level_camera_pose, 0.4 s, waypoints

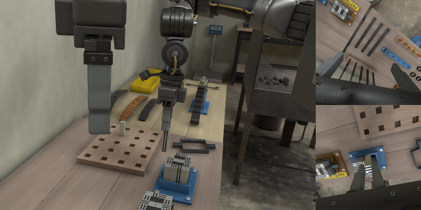R 52 367 783, -3 99 -10, 23 11 97, 16. L -59 130 334, 0 100 0, 16 0 -99, 110. Base. Camera 537, 3 36 93, 100 -8 0
R513592446497599490523511597016 L485533333500600500516500401110 B500500500

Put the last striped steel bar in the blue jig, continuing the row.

R518602443497599490523510597012
